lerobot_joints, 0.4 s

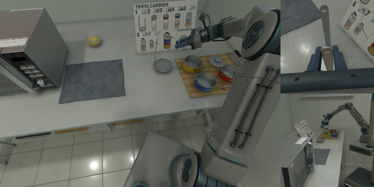R joints -5 37 3 85 58 71 63, 610 252 197, -10 81 -57, 99 12 0, 22. Torso joints 412. Base. Camera -14 180 649, 48 23 -85, 43 -90 0
{"j1.pos": -5.0, "j2.pos": 37.5, "j3.pos": 3.1, "j4.pos": 84.9, "j5.pos": 57.7, "j6.pos": 71.0, "j7.pos": 63.3, "grip.pos": 20, "t1.pos": 412.1, "forward.pos": 0.0, "left.pos": 0.0, "turn_left.pos": 0.0}

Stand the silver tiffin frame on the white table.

{"j1.pos": -4.7, "j2.pos": 38.2, "j3.pos": 3.4, "j4.pos": 85.6, "j5.pos": 58.3, "j6.pos": 70.3, "j7.pos": 61.8, "grip.pos": 1, "t1.pos": 412.2, "forward.pos": 0.0, "left.pos": 0.0, "turn_left.pos": 0.0}
